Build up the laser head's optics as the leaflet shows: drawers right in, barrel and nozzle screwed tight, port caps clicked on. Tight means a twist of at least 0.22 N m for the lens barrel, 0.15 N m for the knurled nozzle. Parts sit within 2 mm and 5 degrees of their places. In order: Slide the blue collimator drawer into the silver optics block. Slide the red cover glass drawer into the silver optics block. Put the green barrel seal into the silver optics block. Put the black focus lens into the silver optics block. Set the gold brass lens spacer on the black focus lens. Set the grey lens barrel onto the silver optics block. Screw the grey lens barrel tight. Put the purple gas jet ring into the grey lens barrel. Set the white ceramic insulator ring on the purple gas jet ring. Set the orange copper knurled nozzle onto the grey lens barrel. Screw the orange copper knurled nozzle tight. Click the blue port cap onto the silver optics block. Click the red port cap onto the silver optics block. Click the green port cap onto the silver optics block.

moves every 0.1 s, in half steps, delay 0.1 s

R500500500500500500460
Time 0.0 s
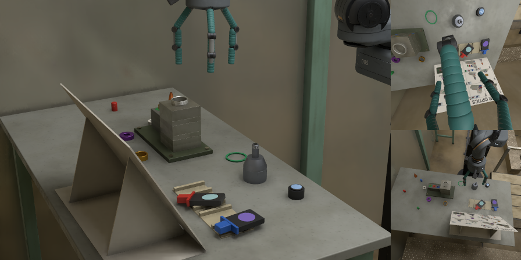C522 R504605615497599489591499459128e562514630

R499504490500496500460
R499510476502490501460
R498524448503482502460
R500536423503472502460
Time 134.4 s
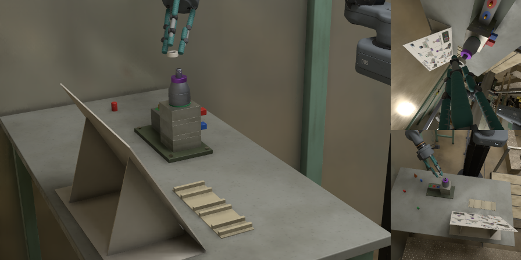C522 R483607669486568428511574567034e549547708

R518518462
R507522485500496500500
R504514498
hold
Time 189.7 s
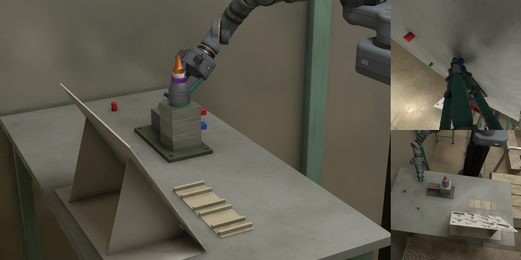C522 R473670727442568455553574541023e552582733

R500464493500496500500e508474498
R504442472500490500500
R504428446500482500500
R507428423498474499500
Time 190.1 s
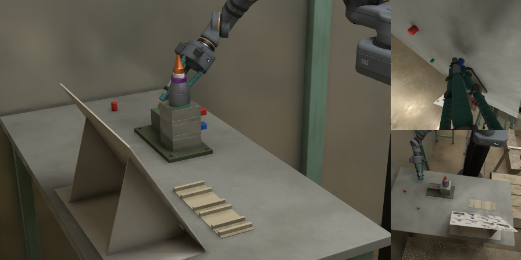C522 R474662724443568453552574543022e554575732

R508434410498468499500
R509442401498464499500
R509448394498462499500
R509460391498462499500
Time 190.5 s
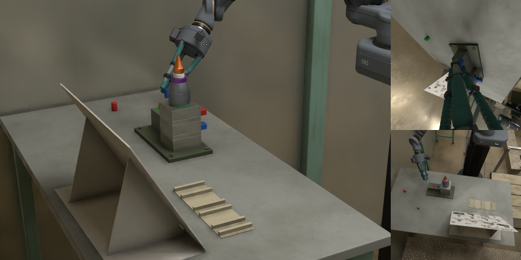C522 R475647706454568442541574554022e551563725

R509470391498462499500
R508490407498466499500
R507508431500474500500
R505522460500486500500
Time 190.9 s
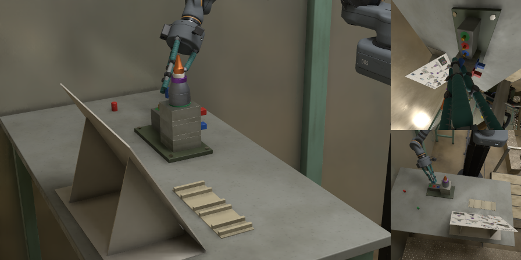C522 R477641686470568433528573562022e544560715

R502528482500494500500
R501520496
R500506500
R502500501500500500500
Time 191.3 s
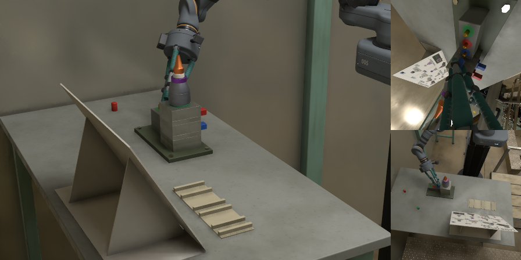C522 R478646678477568430522573564022e541563712

hold
hold
hold
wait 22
R499508502499500502500
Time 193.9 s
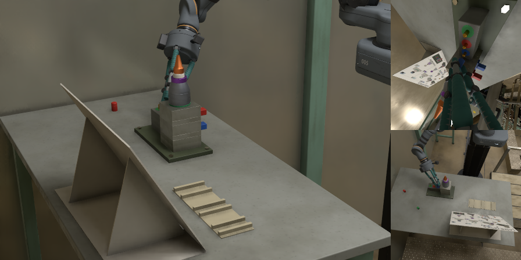C522 R478646678477568430522573564022e541563712

R496514502498500503500
R496516502
R499514502
R500518500
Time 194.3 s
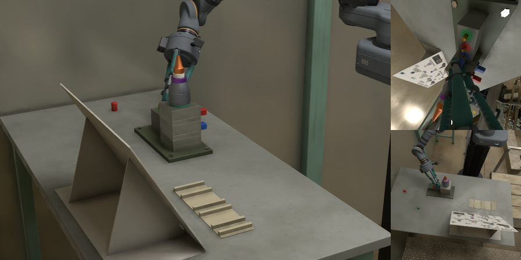C522 R477648678476567430521574564022e541566713

R500520500
R500518500
R500514500
R500512500
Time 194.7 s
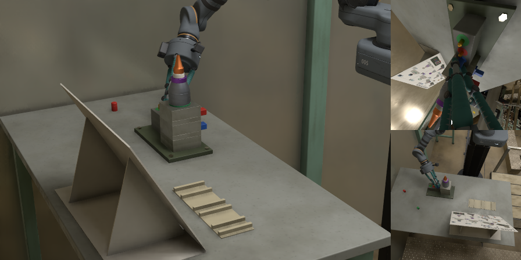C522 R477652678476567429521575563022e540569713

R500516500
hold
R500512500
R500504500
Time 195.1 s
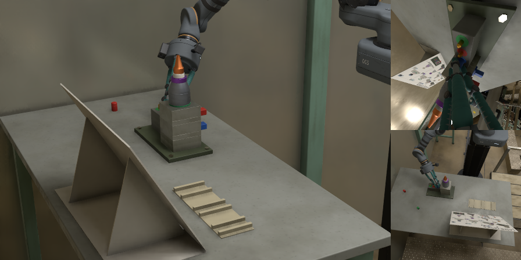C522 R477652678475566429520575563022e540570713

R500496500
hold
hold
hold
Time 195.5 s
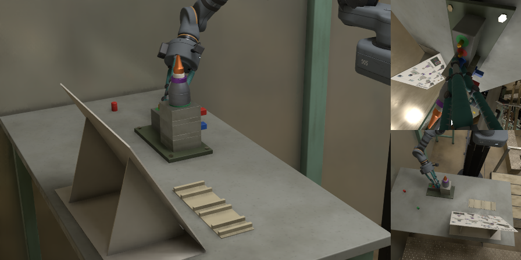C522 R477652678476567430521574564022e540569713

hold
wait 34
R500494500500500500510
R500494500500500500508
hold
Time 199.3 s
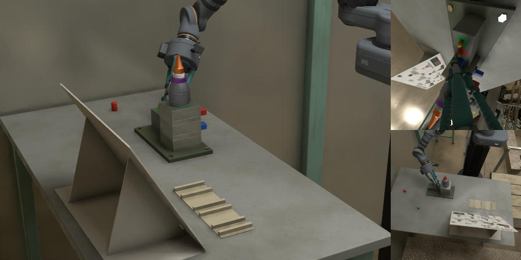C522 R477652678476567430521574564025e540568713

hold
R503498507e506508506
R506484513
R507464526501502498500
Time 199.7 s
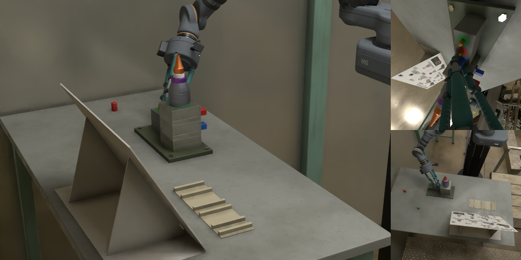C522 R477651679476567430521574564031e541568713

R505450537504506493500
R495450544509512487500
R486454548512518482500
R478462548515524481500
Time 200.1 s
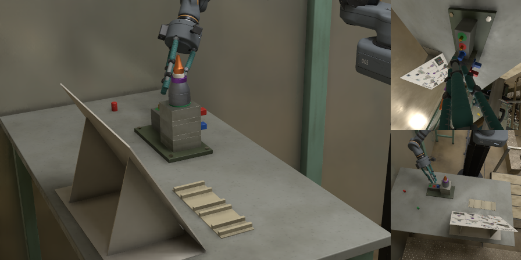C522 R478642686476571434528571565031e543561715

R474472547515528484500
R472478546516530486500
R472484546517532489500
R471490545514534493500
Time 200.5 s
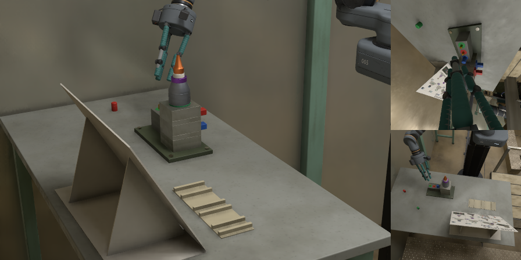C522 R472634698472582449552557563031e543554714

R472496544514534497500
R469500547513534499500
R467502543512534500500
R467508543512534503500
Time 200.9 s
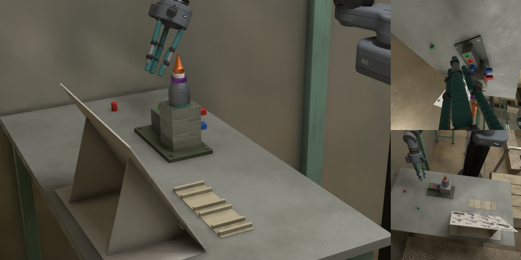C522 R465633709463586466569550552031e543550712

R468512541511536505500
R468516541509536508500
R468520541507534512500
R467524540506534513500e501512498
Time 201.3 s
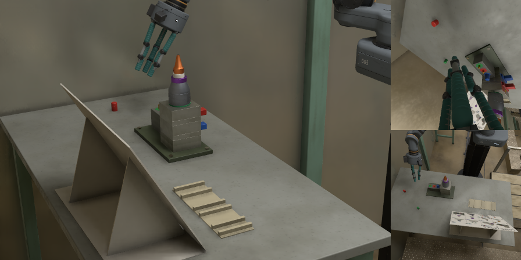C522 R458636718453586483579550535031e543548710

R466530542505534515500
R466534542504534517500
R464538541500532519500
R462544540499530521500
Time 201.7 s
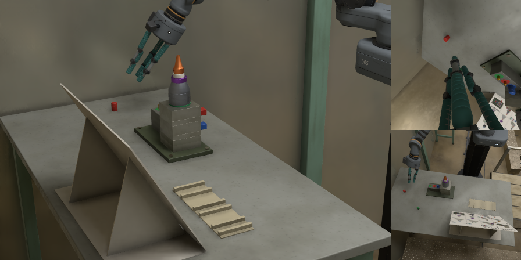C522 R450643727441581498579559516031e542552710

R461550542496530524500
R458558539494528524500
R456566538491524525500
R458560528493518522500
